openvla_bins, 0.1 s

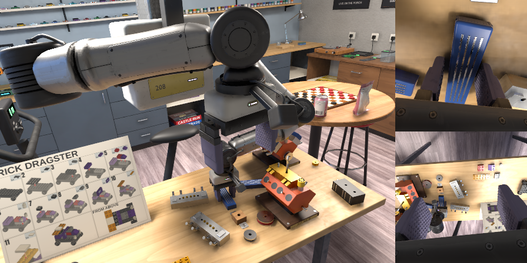R 69 30 419, 8 90 43, -85 29 -43, 94. L 100 231 962, 8 90 44, -95 20 -23, 45. Base. Camera 645, -8 -90 -43

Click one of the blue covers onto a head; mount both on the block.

128 128 128 128 128 128 255 128 128 128 128 128 128 15 128 128 128
